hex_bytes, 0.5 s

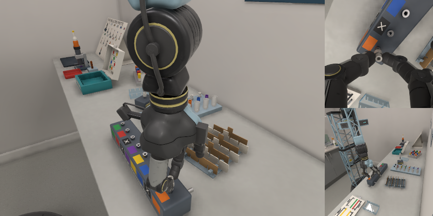R 10 331 290, 2 100 5, 47 -6 88, 7, tips 0 -17 176, 30 95 176, 0 14 178, -30 95 176. Base. Camera 434, -1 50 87, 100 2 0

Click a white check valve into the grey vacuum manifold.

8027F8869802807800FFF800800800800800800800800800800800800800800800
